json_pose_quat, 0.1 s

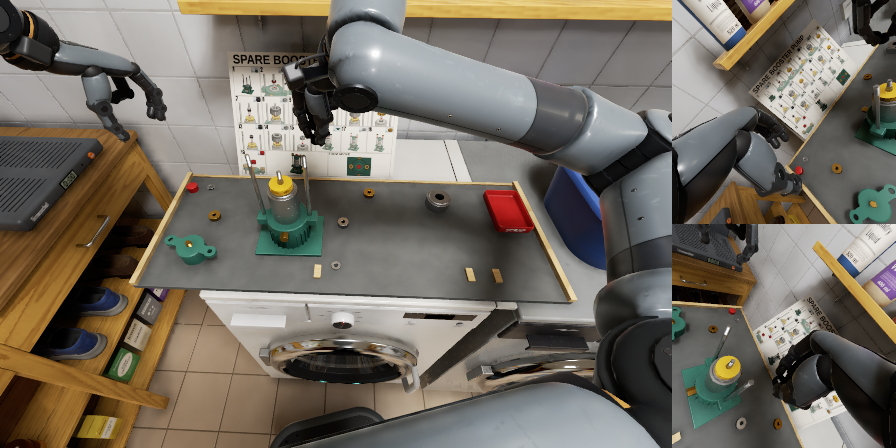R 546 -71 260, 0 -3 -100, 94 35 -1, 8, tips 17 34 123, 25 61 124, 6 56 125, -13 42 57. L 618 217 276, -1 0 -100, -82 58 1, 52, tips 17 -12 124, 27 -81 125, 6 -81 125, -13 -40 66. Base. Head -12 52. Camera 124 -16 546, 61 -13 -78, -21 -98 0
{"right": {"position": [0.546, -0.071, 0.260], "rotation": [0.009, 0.571, 0.821, -0.010], "gripper": 0.008, "thumb": [0.017, 0.034, 0.123], "index": [0.025, 0.061, 0.124], "middle": [0.006, 0.056, 0.125], "ring": [-0.013, 0.042, 0.057]}, "left": {"position": [0.618, 0.217, 0.276], "rotation": [0.006, 0.460, -0.888, -0.001], "gripper": 0.052, "thumb": [0.017, -0.012, 0.124], "index": [0.027, -0.081, 0.125], "middle": [0.006, -0.081, 0.125], "ring": [-0.013, -0.040, 0.066]}, "base": [0.000, 0.000, 0.000], "head": [-0.210, 0.900]}

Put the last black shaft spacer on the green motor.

{"right": {"position": [0.534, -0.025, 0.267], "rotation": [0.008, 0.627, 0.779, -0.010], "gripper": 0.000, "thumb": [0.017, 0.048, 0.119], "index": [0.024, 0.055, 0.122], "middle": [0.006, 0.048, 0.121], "ring": [-0.013, 0.041, 0.057]}, "left": {"gripper": 0.053, "index": [0.027, -0.080, 0.125]}}
